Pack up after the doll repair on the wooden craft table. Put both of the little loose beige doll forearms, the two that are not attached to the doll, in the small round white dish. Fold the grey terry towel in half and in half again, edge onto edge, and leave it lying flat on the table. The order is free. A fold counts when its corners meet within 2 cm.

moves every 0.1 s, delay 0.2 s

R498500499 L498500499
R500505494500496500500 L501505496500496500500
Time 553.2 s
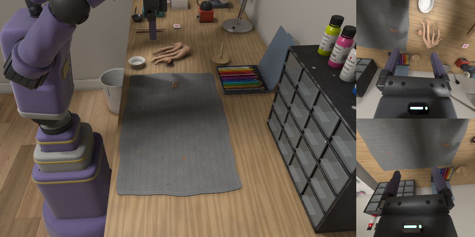C542 R484591443500600500493500600068e442557407 L474594522500600500493500600068e421563533

R502513486500491500497 L505514491500490500495e510507500
R504519480500487500500 L508522486500486500500e513512502
R505521477500484500496 L509526484500484500494e514513501
R505522476500482500500 L509528484500482500500e514511499
R504523476500482500500 L509528484500482499497e515511498
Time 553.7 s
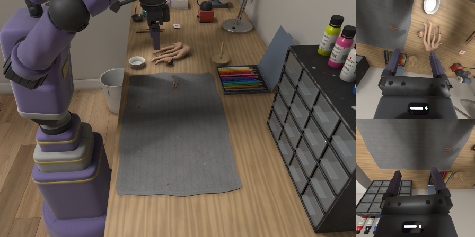C542 R486597437500600500478500598064e443559402 L477601518499600500477500597061e424566534

R504523477500483500500 L509527484500482499500e516511496
R505523477500483500496 L510528484500482500500
R505523476500483500500 L510528484499482500500
R505523476500483500500 L510528485500482499495
R505522477500483499500 L509528485500482499500e518513492
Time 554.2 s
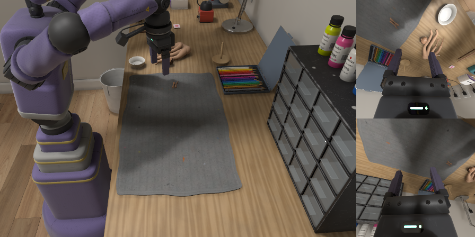C542 R489611424500600500447500585060e444566391 L483617509499600500445499584058e431571533

R505522477500483499497 L509527485499482500500
R504523477500483500500 L510527485499482500500
R505523477500483500500 L510528485500482499495
R505523477500482500500 L509528485500483499500
R505523477499482500497 L509527486500482499500
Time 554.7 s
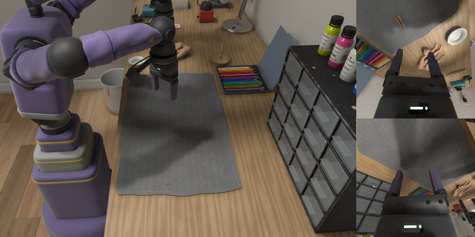C542 R492624412500600501422500563057e445574381 L489633501499600500420499560049e439577528

R505522478499483499500 L510527486500482499500e517519485
R505522478500483499500 L510528485500482500496
R505522478500483500500 L509526486500483500500
R505522477500483500497 L507522488500485499500
R504523478500483500500 L504515493500490499500
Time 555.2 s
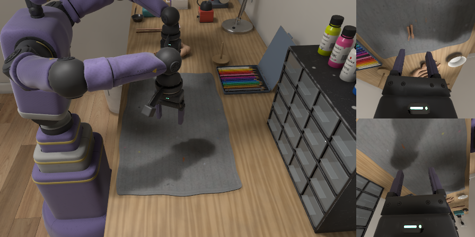C542 R496637399500600501406500533054e444583375 L495649492499600500405499530044e447585521

R504522478499483499500
R504520480499483499500 L499500500
R504518482500485500500 L498499501
R502512488500490500500
R500505496
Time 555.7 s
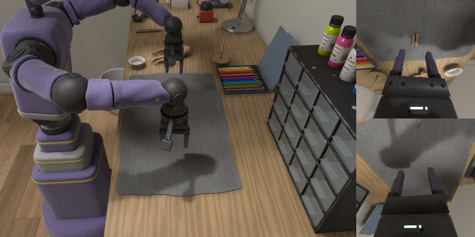C542 R499649386500600500400500501051e445590373 L498654489500600501402500518044e450589516

R498500500
hold
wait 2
R498498502
R497498503 L497499501
R497498502
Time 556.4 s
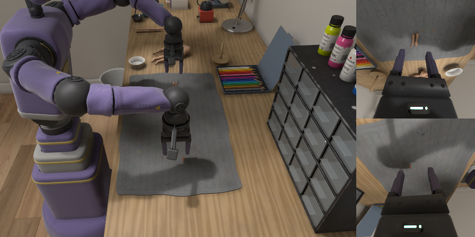C542 R500652384500600500400500495051e445593373 L498655490500600500402500518044e450589516

R497498501
L498499501
hold
L498500501499500500497
L499510501499501500500
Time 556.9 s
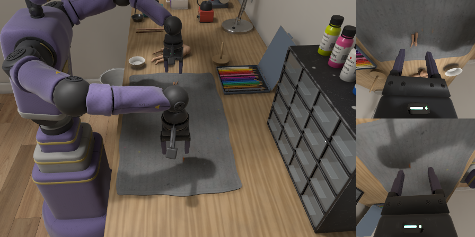C542 R500651384500600500400500496051e445592372 L497654490500600500402500518044e450589517

L501521501500503500500
L501524501500503500497
L501523501500503499500
L500514501
hold
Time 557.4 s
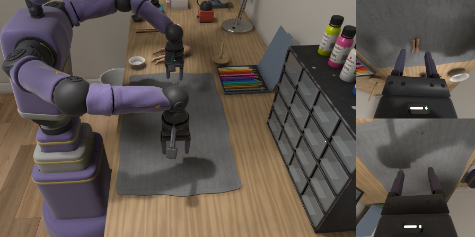C542 R500651384500600500400500496051e445592373 L498663490500600500402500522041e452594516

L498499501
hold
L498500501
L498502500
L498503499
L498504498500499501500
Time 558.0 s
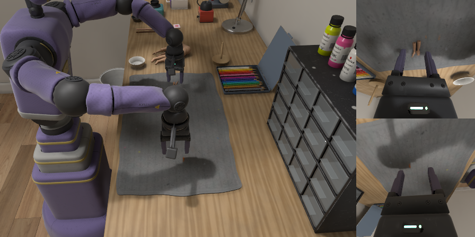C542 R500651384500600500400500496051e445592372 L499666490500600500403500523041e452596515

L497505499
L497505500
L498504501
L498504501
L498505501
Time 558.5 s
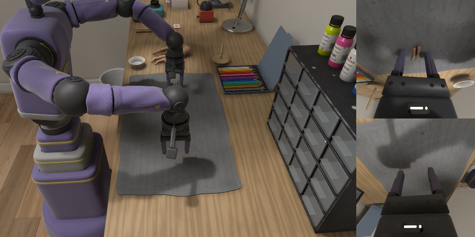C542 R500651384500600500400500496051e445592373 L498669489499600500402499522041e453598514

L498505501
L498505500
L498505500
L498499501
hold
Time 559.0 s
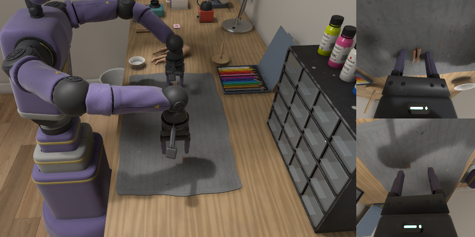C542 R499651384500600500400500496051e445592373 L498671489500600500402500522041e453600514

hold
hold
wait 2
L498499500
L498498500499500500495
L498499501
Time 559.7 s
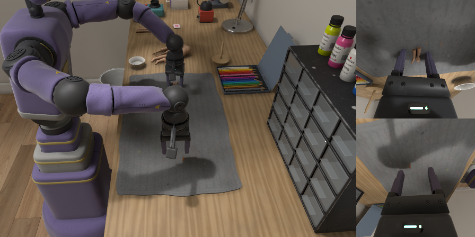C542 R500651384500600500400500496051e445592373 L498671489499600500402499522041e453600514

L499499502
L499499502500500499495
L498499502500500499495
L498499502500500500495
L498499502500500500495
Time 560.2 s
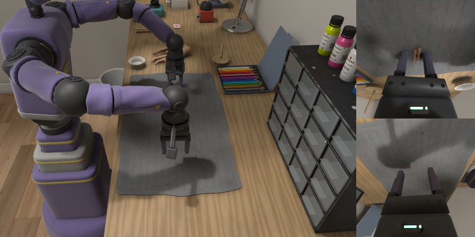C542 R500651384500600500400500496051e445592373 L499671489500600499402500522031e453600514

L498499502500500500495
L499499502500500500495
L499499502500500500495
L498499502500500500495
L498499502500500500495
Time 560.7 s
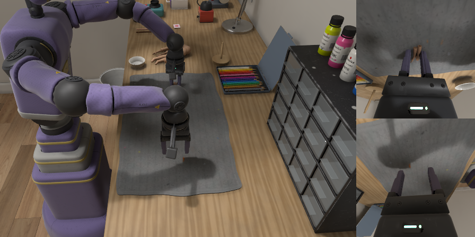C542 R500651384500600500400500496051e445592372 L499671490500600499402500522018e453600514

L498497502500500500495
L498483501
L498471501500500499496
L497478501500500499496
hold
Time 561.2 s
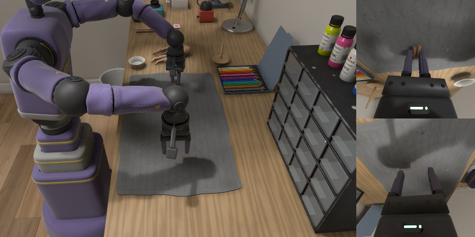C542 R500651384500600500400500496051e445592372 L499666491500600499402500522013e452598515

hold
hold
hold
L498499500
hold
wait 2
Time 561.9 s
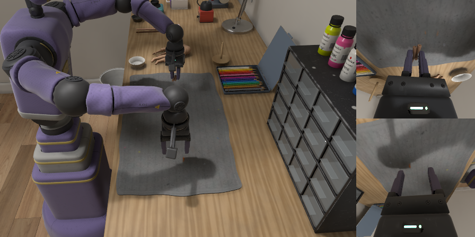C542 R500651384500600500400500496051e445592372 L499662491500600499402500522013e451595517

hold
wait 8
L488495510500502500500
L477491520500505500500
L469487528500507500500
L464486532500508501500
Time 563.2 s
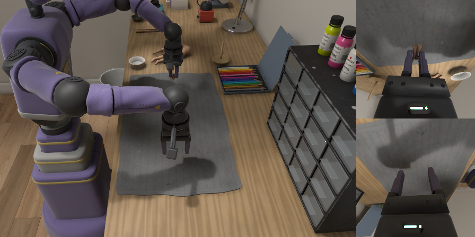C542 R500652384500600500400500496051e445592372 L496661493500600500403501524013e450594519

L462488534500509501500
L461492534501509501500
L460497534501509501500e464510532
L461501535500509501500e460515530
L461505536500509501500e458515525
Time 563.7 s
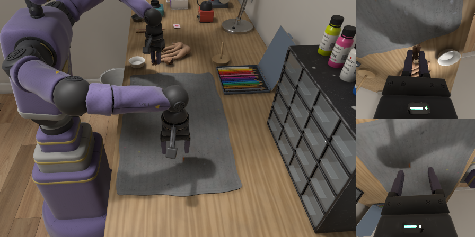C542 R499651385500600500400500496051e445592373 L477655511500600500408501539013e434589539

L462508533501509501500e460518520
L468508528501507500500
L475506522501505500500
L485503512501503501500
hold
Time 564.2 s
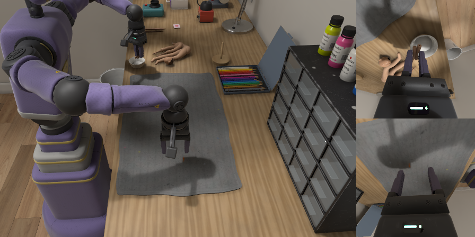C542 R499651385500600500400500496051e445592373 L459659528500600499415501553013e411598552

hold
hold
hold
hold
L498507500
L497514501500500499500
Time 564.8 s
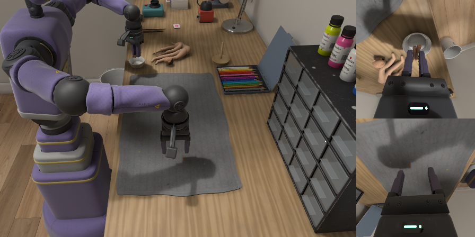C542 R499651385500600500400500496051e445592373 L457659530499600500416499554013e407600553

L498515501
L498514500
L499514499
L499512499500500500512
L499506500
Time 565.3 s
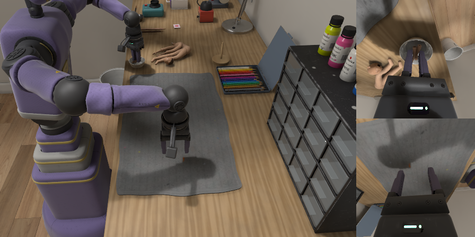C542 R499651385500600500400500496051e445592373 L456666530500600500416500554013e407601553

L499500500
hold
hold
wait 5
L499499499
hold
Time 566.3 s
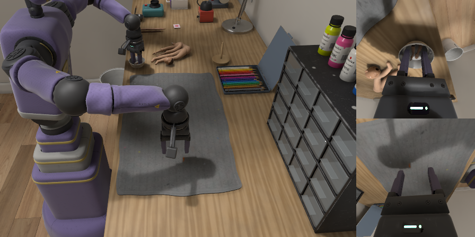C542 R499651385500600500400500496051e445592373 L456669530500600500416500554025e408601553

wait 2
L499494500
L499487500
L499478499
L500471498
L508469491500496500500
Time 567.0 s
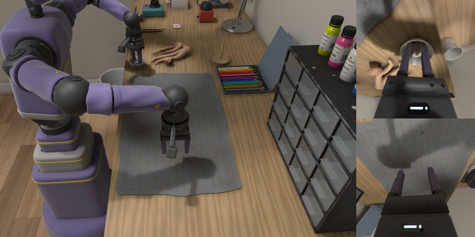C542 R499651385500600500400500496051e445592373 L456665530500600500416500554025e408601553

L517472482499491500500
L526482474499488500500
L532491468500485500500
L534498465500484500500
L534501465500484500510
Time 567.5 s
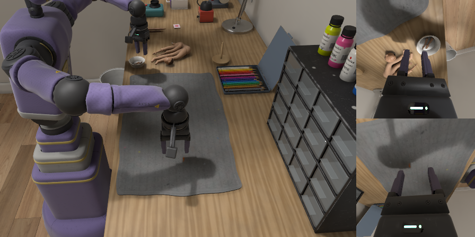C542 R499651385500600500400500496051e445593373 L465652521500600500409500541025e415596551

L534506466500484499500
L533510467499484499514
L533514467499484499500
L531516469500485499506
L526515474500488499500
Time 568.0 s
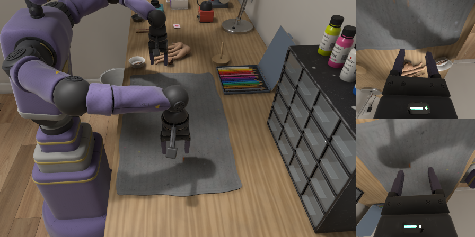C542 R500651385500600500400500496051e445592373 L483654504499600500401499515045e438594537

L519511481499491499500
L510506490499494499500
hold
L499500501500500499500
hold
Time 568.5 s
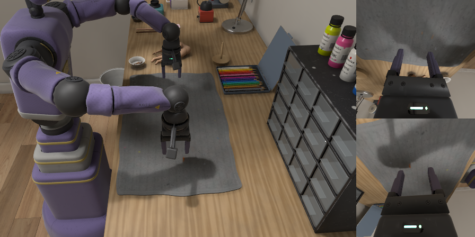C542 R500651384500600500400500496051e445592372 L495661491499600499400499494051e449599522

hold
hold
hold
L498499502
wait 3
R499510501
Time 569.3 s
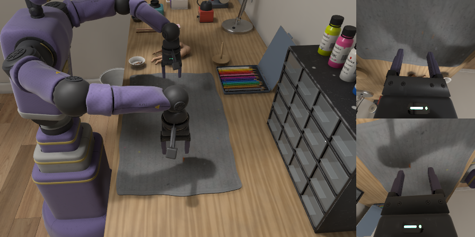C542 R500651385500600500400500496051e445592372 L495661492500600499400500494051e449599522

R501521501 L498501501
R502527500500499500500 L498509500
R501529500 L498516500
R501526500499499499500 L498518501501500500500
R500521500 L498515501
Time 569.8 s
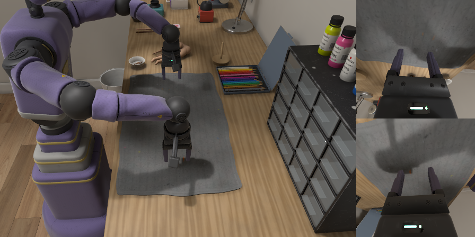C542 R501661384499600501400499495051e447596374 L495664491500600499400500494051e449600522

R499516501 L498512501
R498511501500500500489 L498510501500500499490
R498505501
R498501502500500500490 L498502502500500500490
R498501502500500500500
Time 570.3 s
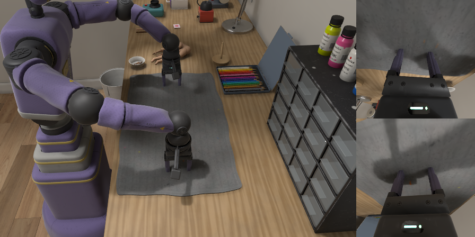C542 R501671384500600500400500494051e449602376 L495671492501600500400501494051e450604521

R498502503 L499502502
R498501503500500500490 L499502503
R498501503500500500490 L498502503500500500490
R498502503500500500490 L498502503500500500490
R498501503500500500490 L498502503500500500490
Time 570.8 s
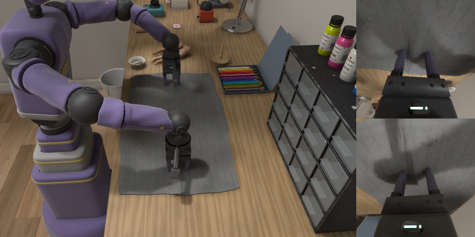C542 R501671385500600500400500494041e449603377 L495671492500600500400500494034e450604520

R498501502500500500490 L499502503500500500490
R498502502500500500490 L499502502500500500490
R498501502500500500490 L498502502500500500490e501498497
R498501503500500500492 L498502502500500500494e500498498
R498502503500500500494 L498502503500500500494
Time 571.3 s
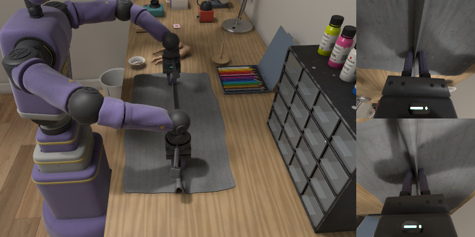C542 R501671386500600500400500494012e449603377 L495671493500600500400500495012e450604521

R497500503 L497500503
R497492502 L497492502
R498484501 L498484501
R498486501 L498486501
R497493501
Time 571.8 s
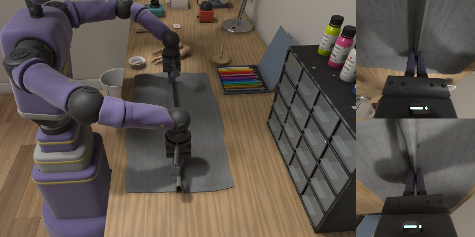C542 R502669386500600500400500494005e449602376 L495669493500600500400500495005e449603521

hold
hold
R500488499500500497500e498491500 L500488499498500496500
R502475497500500493500 L503475497494500491500
R505466496501500489500 L505467496492501488500
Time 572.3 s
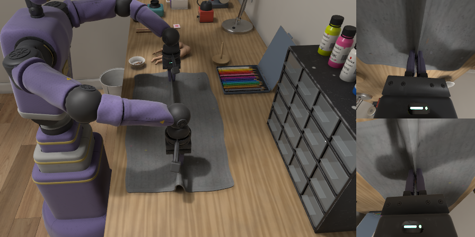C542 R502666386501600500400501494005e448600375 L495666493501600499400501495005e449601522

R509462495501500487500 L509462495491501486500
R512460494501500487500 L512460495490502486500
R515459494501500487500 L515459496490502486500
R520457495500500487500 L520458496492503486500e497489500
R524457495500500487500 L525457496493503487500
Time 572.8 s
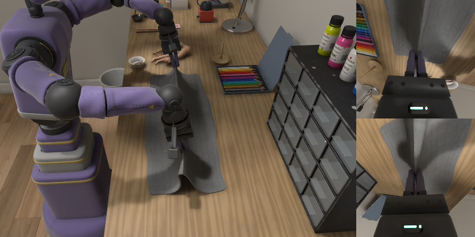C542 R507646383523597502403523494005e442592370 L501647490524596483403523495005e443594530

R528459495501500487500 L528459496493503487500
R531462496501500488500e514491519 L530462497494503487500
R529468497500500489500e517492522 L528468498495502489500
R523476498500500491500 L523476499495502492500
R512487499 L512487500497501495500
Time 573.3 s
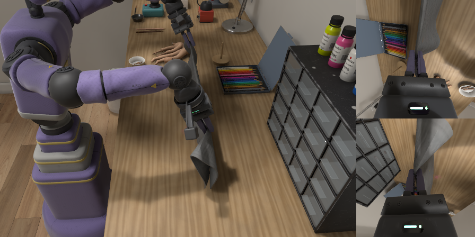C542 R523625380544590503410544495005e444587373 L516625488544584469411545496005e444589529

hold
L498500501
hold
R496500501 L497502501
R490506500500501499500 L490507501
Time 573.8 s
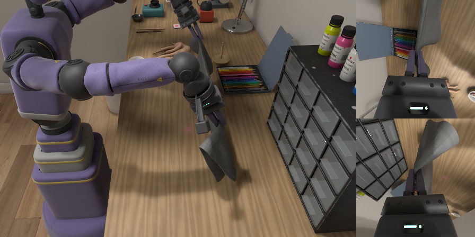C542 R528620379549587503413549495005e448586378 L521620487548580465414550495005e446589525

R482513499500501498500 L482514501501500499500
R474519498500500497500 L476520500501500498500
R469523498500500497500 L471524500500500498500
R467525498500501497500 L468527499500500497500
R466527499500500497500 L467528499500500497500e484509518
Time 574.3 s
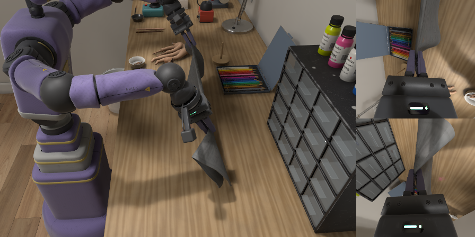C542 R520627379552585503415552495005e441587370 L514627487550580466415552495005e442591531

R466528499500500497500 L466528499500500497500e485507516
R466528499500500497500 L465528499500500497500
R467528499500500497500 L466528499501499497500
R467529499500500496500 L467530499503498497500
R468529498501500496500 L468531498504498496500
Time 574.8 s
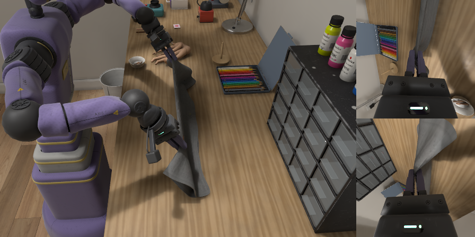C542 R505640378557582503418557496005e424596358 L499640486555576466418557495005e432595542

R469529498501500496500 L469530498504498496500e491525506
R471529499500500496500 L470528499504497497500e490533504
R472527499500500497500 L472527499504496497500e488539501
R475524499 L476524499504496498500e488537499
R478521499e491499499 L479520500504496500500e489531497
